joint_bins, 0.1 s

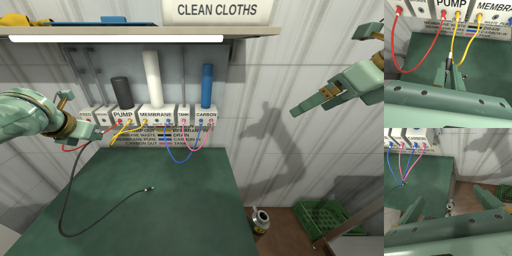R joints 107 70 -61 117 137 -117 69, 426 -307 486, 52 20 -83, 34 -94 -1, 110. L joints 74 71 -54 125 94 -102 74, 487 337 351, 65 5 -76, -8 -99 -13, 13. Torso joints 422. Base. Head 0 33. Camera 129 0 620, 84 0 -55, 0 -100 0

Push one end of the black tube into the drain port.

128 128 128 128 128 128 128 255 134 124 125 110 127 131 114 0 128 128 128 128 128 128
